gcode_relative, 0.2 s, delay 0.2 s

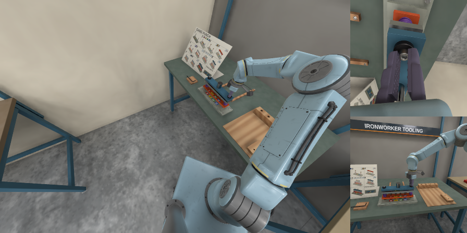R 619 70 149, 0 0 -100, -95 30 0, 11. Camera 5 210 700, 51 20 -84, 36 -93 0

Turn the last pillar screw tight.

G91 G1 X1.9 Y1.2 Z-0.1 A-0.1 B-0.3 C-22.1 S0.0
